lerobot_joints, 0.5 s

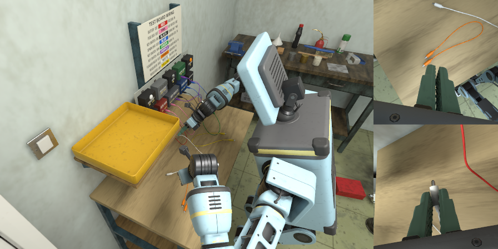R joints 113 29 -93 109 53 -54 90, 562 0 167, 55 45 -70, 17 -88 -44, 11. L joints 118 87 -64 140 -74 83 -164, 352 299 276, 34 -28 -90, -64 -77 0, 4. Torso joints 426. Base. Camera 143 738 981, 34 -67 -66, -89 -46 1
{"right_j1.pos": 113.2, "right_j2.pos": 29.5, "right_j3.pos": -93.2, "right_j4.pos": 108.8, "right_j5.pos": 53.3, "right_j6.pos": -54.3, "right_j7.pos": 90.3, "right_grip.pos": 10, "left_j1.pos": 118.2, "left_j2.pos": 87.4, "left_j3.pos": -64.4, "left_j4.pos": 140.1, "left_j5.pos": -74.0, "left_j6.pos": 82.9, "left_j7.pos": -164.1, "left_grip.pos": 3, "t1.pos": 426.4, "forward.pos": 0.0, "left.pos": 0.0, "turn_left.pos": 0.0}

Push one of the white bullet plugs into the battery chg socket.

{"right_j1.pos": 111.9, "right_j2.pos": 22.8, "right_j3.pos": -90.9, "right_j4.pos": 87.9, "right_j5.pos": 56.8, "right_j6.pos": -47.5, "right_j7.pos": 87.5, "right_grip.pos": 0, "left_j1.pos": 118.3, "left_j2.pos": 87.3, "left_j3.pos": -64.2, "left_j4.pos": 140.2, "left_j5.pos": -73.9, "left_j6.pos": 83.1, "left_j7.pos": -163.9, "left_grip.pos": 6, "t1.pos": 425.9, "forward.pos": 0.1, "left.pos": 0.0, "turn_left.pos": 0.0}
